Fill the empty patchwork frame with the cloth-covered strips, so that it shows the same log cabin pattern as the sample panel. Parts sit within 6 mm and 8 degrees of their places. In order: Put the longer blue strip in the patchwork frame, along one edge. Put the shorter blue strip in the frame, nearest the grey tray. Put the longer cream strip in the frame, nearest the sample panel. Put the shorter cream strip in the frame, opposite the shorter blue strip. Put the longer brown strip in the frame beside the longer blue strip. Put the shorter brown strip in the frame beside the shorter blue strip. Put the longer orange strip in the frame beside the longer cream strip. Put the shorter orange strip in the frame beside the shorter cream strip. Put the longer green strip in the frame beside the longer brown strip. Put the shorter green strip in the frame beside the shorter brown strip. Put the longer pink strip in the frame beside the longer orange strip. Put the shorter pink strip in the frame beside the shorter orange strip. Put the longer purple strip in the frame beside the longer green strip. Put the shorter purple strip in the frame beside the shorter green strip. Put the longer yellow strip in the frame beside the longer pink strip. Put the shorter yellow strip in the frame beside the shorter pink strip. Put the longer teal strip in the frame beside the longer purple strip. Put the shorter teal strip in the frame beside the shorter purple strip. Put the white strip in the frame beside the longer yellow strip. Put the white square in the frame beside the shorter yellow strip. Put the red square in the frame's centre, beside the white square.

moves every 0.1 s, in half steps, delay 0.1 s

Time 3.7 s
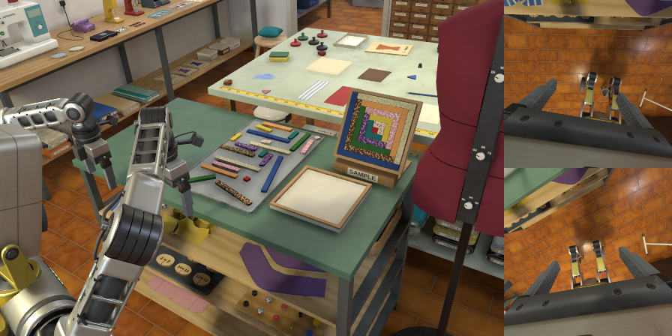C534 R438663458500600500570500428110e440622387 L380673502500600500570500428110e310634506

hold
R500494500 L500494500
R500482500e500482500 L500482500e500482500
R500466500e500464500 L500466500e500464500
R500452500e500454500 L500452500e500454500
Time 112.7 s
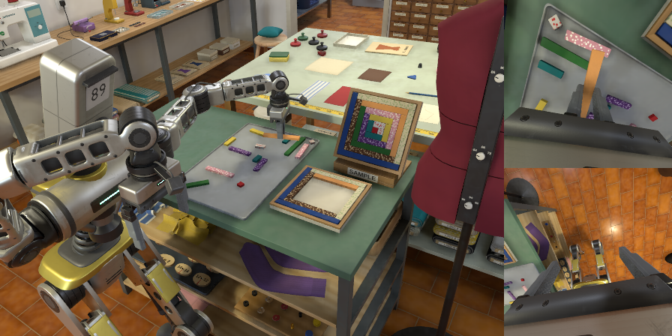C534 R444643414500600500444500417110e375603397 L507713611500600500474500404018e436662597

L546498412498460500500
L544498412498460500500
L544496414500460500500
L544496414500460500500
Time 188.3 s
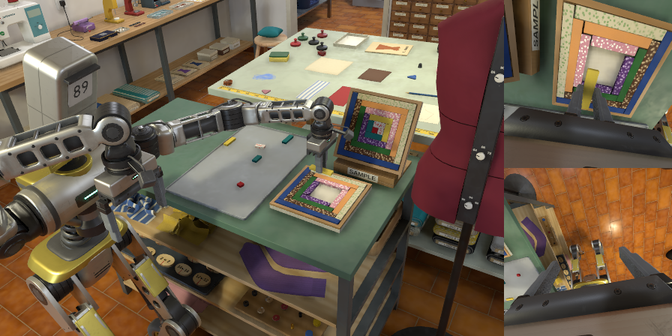C534 R431643419500600500443500418110e362603404 L537711550499600500444500417018e468667571

L517498469
hold
L500500500
hold
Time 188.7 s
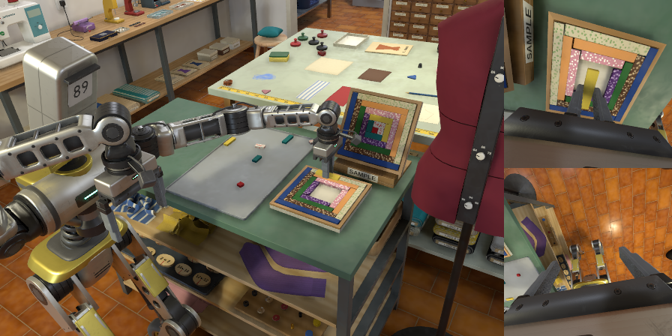C534 R431643420500600500443500418110e362603404 L540711545500600500444500417018e472667563

hold
hold
L509540514510500492500
L517578525521500487500
L511578519516500491500
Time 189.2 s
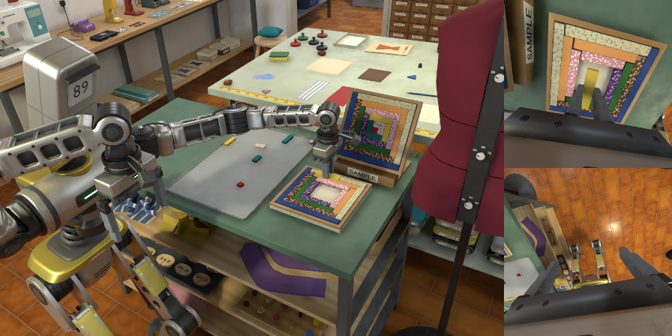C534 R431643419500600500443500418110e362603404 L541714545502600503445504417018e471668564

L504550506
L500524502
L500512500
hold
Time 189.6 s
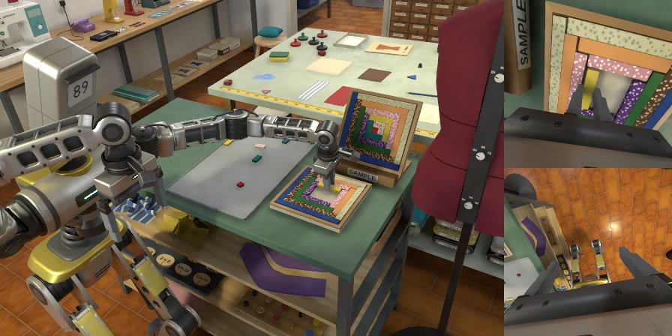C534 R431643420500600500443500418110e362603404 L543726548506599510445512417018e471672565

hold
hold
L500500500500500500511
hold
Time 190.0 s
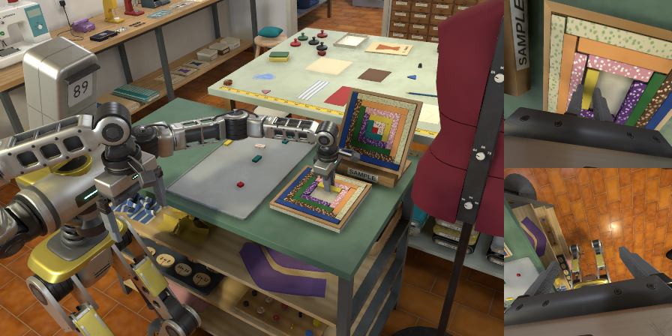C534 R431643420500600500443500418110e362603404 L543727548507599510445512417020e470672565

hold
hold
L504500504
L507500512
L509500512
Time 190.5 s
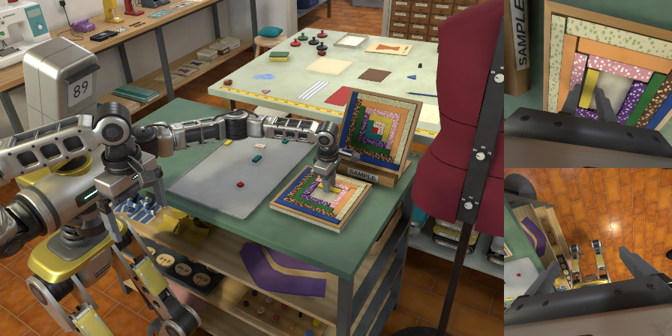C534 R431643420500600500443500418110e362603404 L543726548507599510445512417029e471672564

L506500508
hold
hold
L498500498
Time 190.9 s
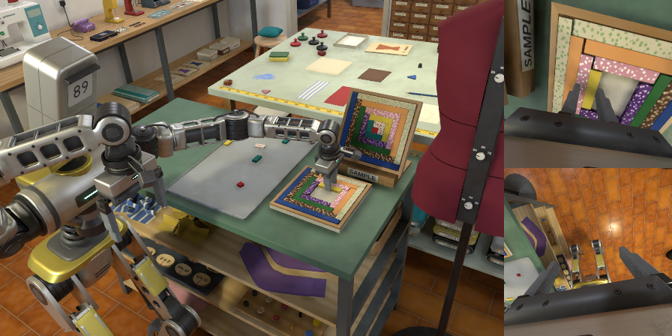C534 R431643419500600500443500418110e362603404 L544726550506599510445512417030e471672563

L496496494498500500500
L494482492490500508500
L494468496481502513500
L490456504483506511500
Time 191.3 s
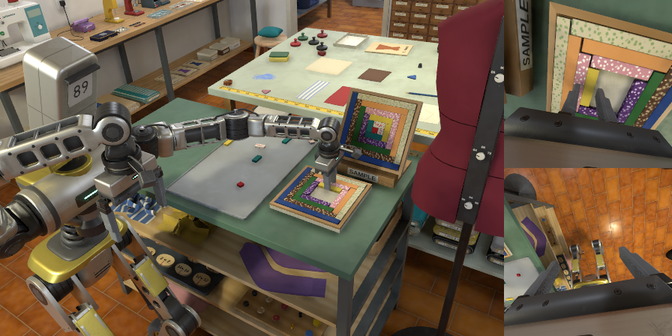C534 R431643420500600500443500418110e362603404 L543724549503600505445506417029e471672563

L479448517494510504500
L464448536498516500500
L452456552500524500500
L441476563500530500500
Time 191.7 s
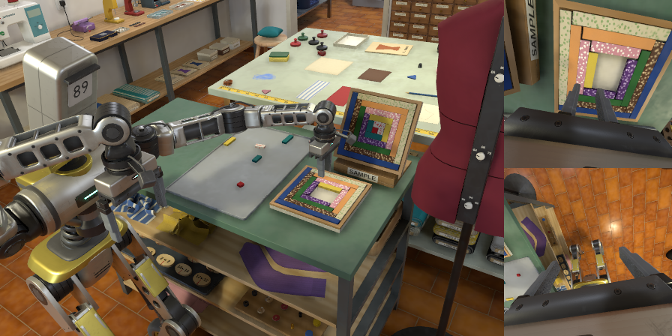C534 R431643419500600500443500418110e362603404 L538714554500600500437500423029e469668568

L433494569500534502500
L429502573500536502500
L429504573500538500500
L429504573500538500500
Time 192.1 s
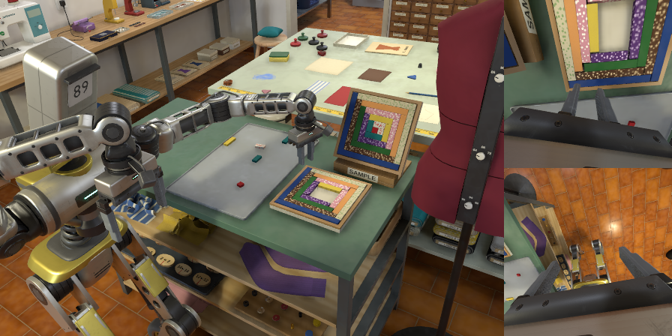C534 R431643420500600500443500418110e362603404 L523712569500600500419500441029e456666585

L429502573500536502500
L431502573500536502500e424480547
L431502573500536500500e424486541
L429502573498536500500
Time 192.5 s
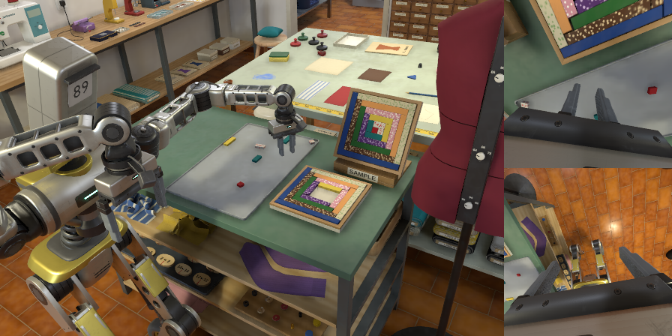C534 R431643419500600500443500418110e362603404 L508712584500600500406500465029e440660597

L429504573500536502500
L429504573500536502500
L431502573500538500500
L430500575500538500500
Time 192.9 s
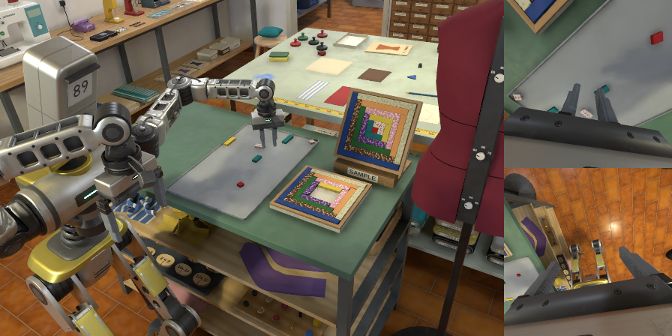C534 R431643419500600500443500418110e362603403 L493713600500600500400500491029e423657603

L429502573500536500500
L429502573500536500500
L431502573500536500500e438504503
L431502573500536500500e444508501
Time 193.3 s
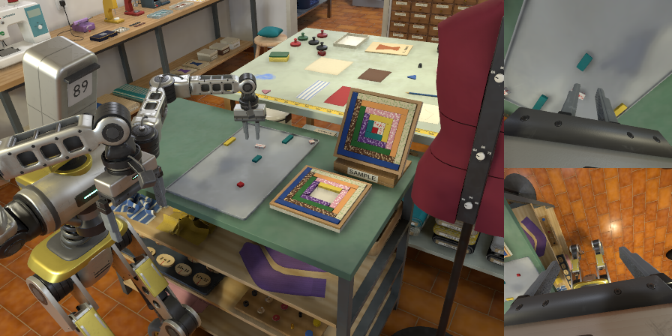C534 R431643419500600500443500418110e362603403 L478713615500600500402501518029e408655606

L431502573500538500500
L428502575502538502500
L431502571502536500500
L441502559500530500500
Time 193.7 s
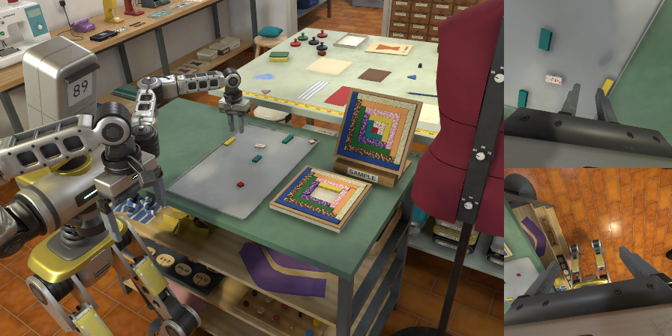C534 R431643420500600500443500418110e362603404 L463714631500600500410500544029e396656605

L456502544500522500500
L477502523500512502500
hold
hold
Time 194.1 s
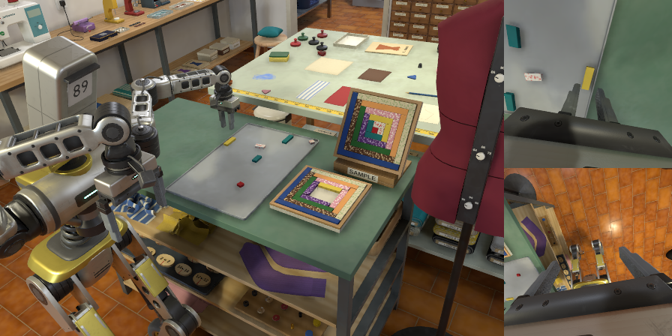C534 R431643420500600500443500418110e362603403 L455714639500600499417500556029e391657605

L502500500502500500500
hold
hold
hold
L500534500
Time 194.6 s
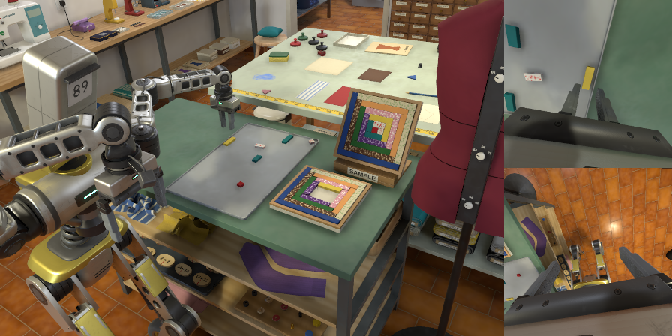C534 R431643420500600500443500418110e362603404 L455714639500600500417500556029e391657605

L502566500
L504572500
L502558500
L500534500
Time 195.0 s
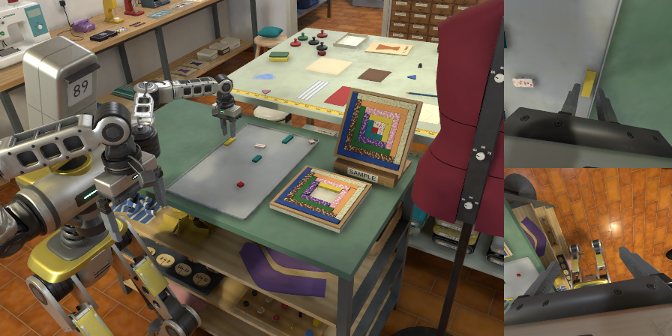C534 R431643420500600500443500418110e362603404 L455725639500600500417500556029e392661605

L500514500
L500504500
hold
hold
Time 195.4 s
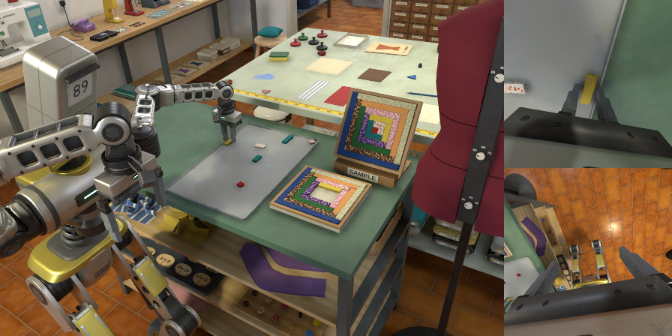C534 R431643419500600500443500418110e362603404 L455730639500600500417500556029e393662605

L500500500500500500471
hold
hold
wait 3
L500484500
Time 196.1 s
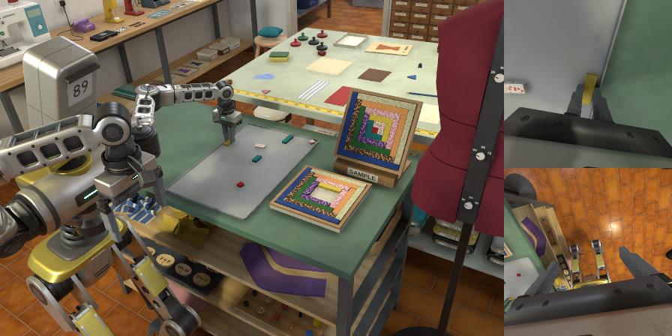C534 R431643420500600500443500418110e362603404 L455730639500600500417500556018e393662605

L500466498
L509452488
L519448477
L536446458
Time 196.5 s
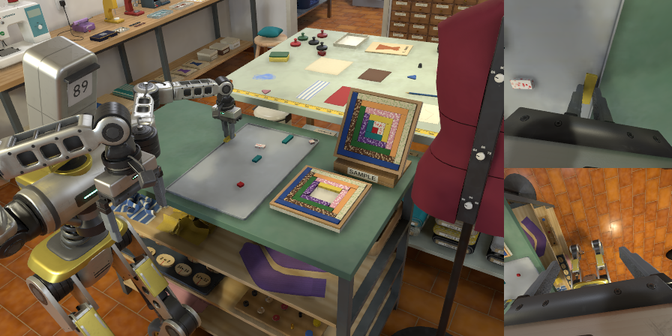C534 R431643420500600500443500418110e362603404 L456723638500600500417500556018e392660605

L551450438
L564468423
L570488415
L574498411e552504502
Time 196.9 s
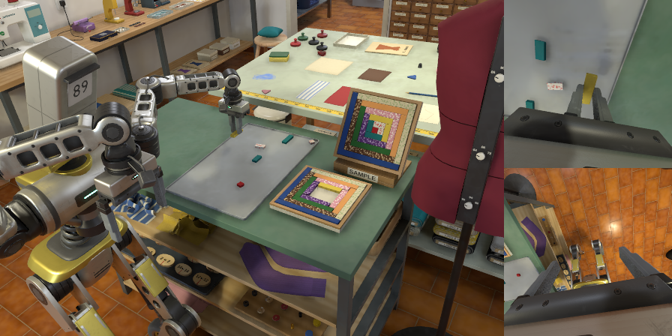C534 R431643419500600500443500418110e362603404 L466714626500600501417499556018e397656605

L574498411e562508501
L574498411e568506497
L574498411e574504493
L574498409e577508490
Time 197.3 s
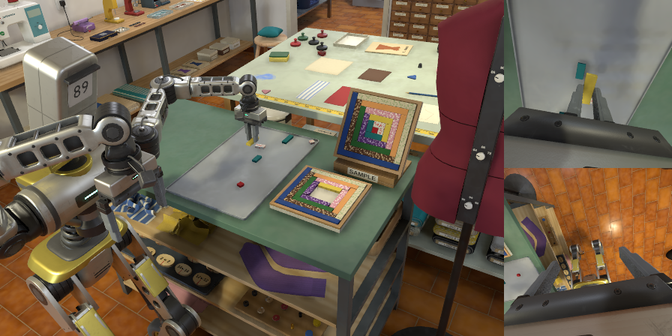C534 R431643420500600500443500418110e362603404 L482713607500600501417499556018e410656605

L574498411e583510484
L574498411e585514478
L574498411e585518472
L574496411
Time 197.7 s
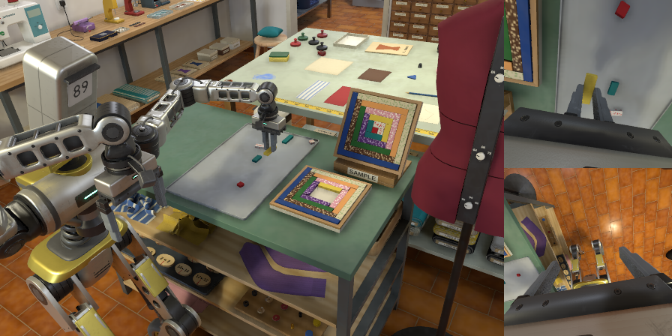C534 R431643420500600500443500418110e362603404 L498713588499600500417499556018e427658602

L574496411
L574498411
L574498409
L574498411
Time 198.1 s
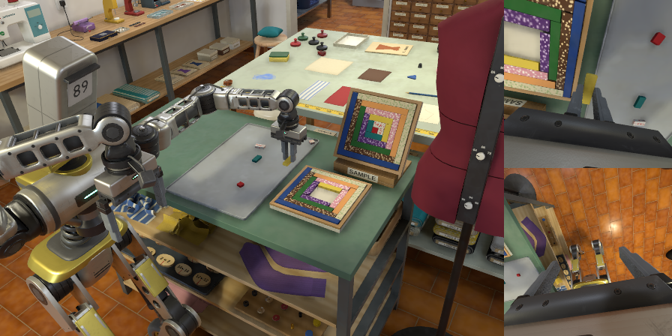C534 R431643420500600500443500418110e362603404 L514712569499600500417499556018e446663593

L574498411
L574498411
L572498413
L561498427
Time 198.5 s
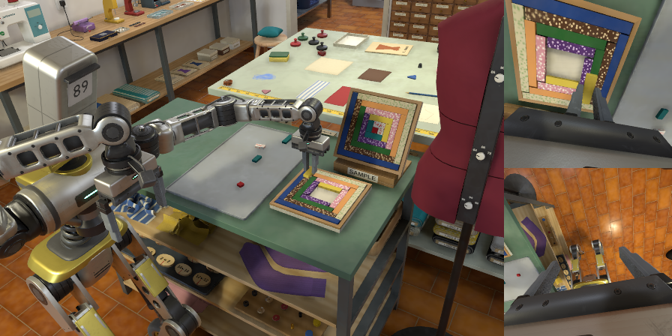C534 R431643420500600500443500418110e362603404 L529712550499600500417499556018e464667576

L545498446500500498500
L525498473
hold
hold
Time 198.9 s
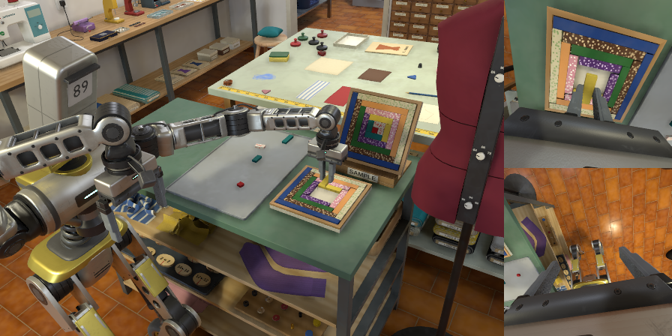C534 R431643419500600500443500418110e362603404 L539711538500600500417500556018e472667561

hold
hold
L514540493492500490500e489508518
L527576487485500479500
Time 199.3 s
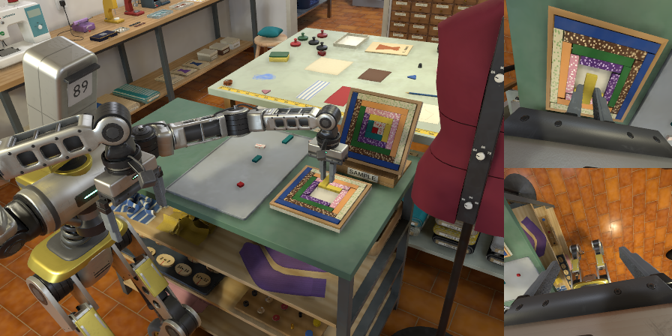C534 R431643420500600500443500418110e362603404 L540711538500600500417500556018e472667561

L520576491489500483500
L508552496
L502528500
L500512500
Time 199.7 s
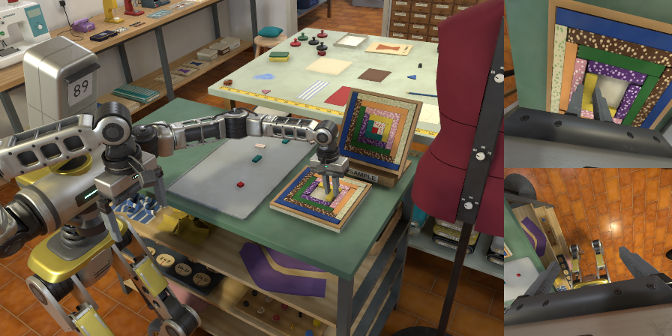C534 R431643420500600500443500418110e362603404 L543725536510599493418512555018e470672565

L500504500
hold
hold
L500500502500500500511
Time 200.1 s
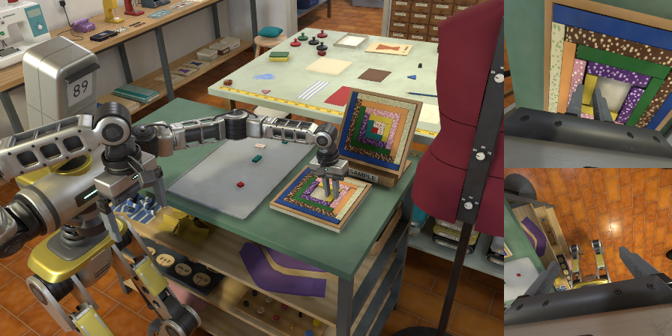C534 R431643420500600500443500418110e362603403 L543727536510599493418512555018e470672565

hold
L500500500
hold
L500500498
L508500494
L514500491
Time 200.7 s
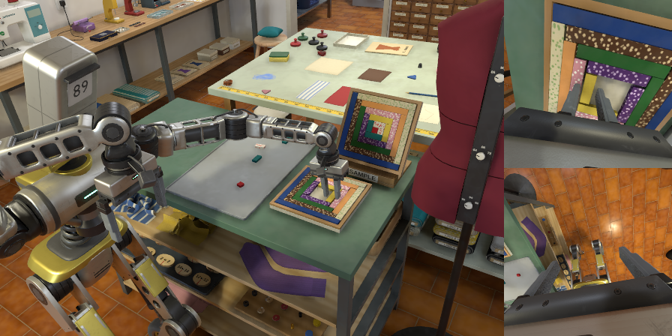C534 R431643420500600500443500418110e362603404 L543727536510599493418512555029e470672565

L510500492
hold
hold
L498500502
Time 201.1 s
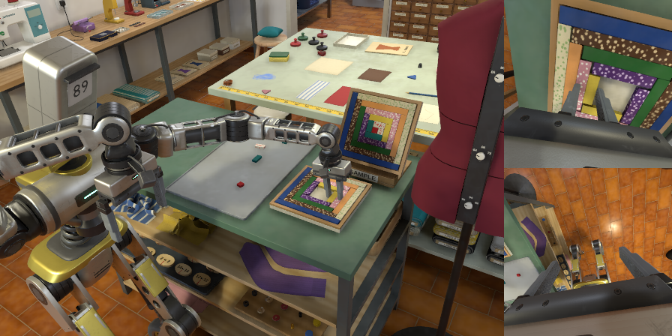C534 R431643420500600500443500418110e362603404 L545726535510599493418512556029e472672562

L496496504500500502500
L494484506508500510500
L494466506513500519500
L491454512511500517500
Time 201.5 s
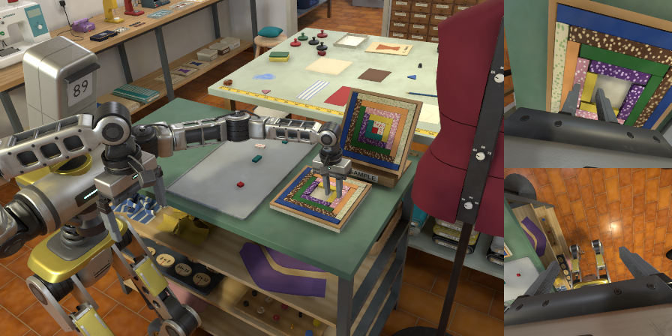C534 R431643420500600500443500418110e362603404 L544724536505600497417506556029e472672561

L489448528
L482450551
L475458571
L468476587
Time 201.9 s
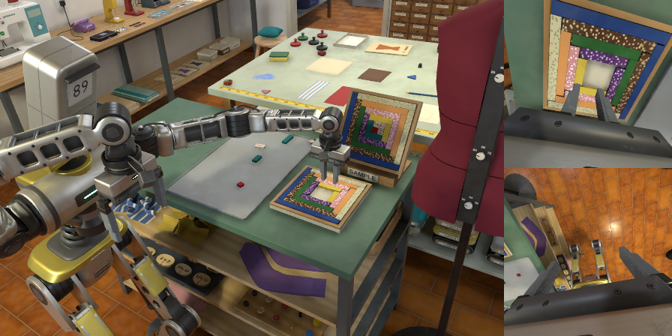C534 R431643420500600500443500418110e362603404 L541714544500600500417500556029e473668560

L463494598
L463502602
L463504602
L463504602
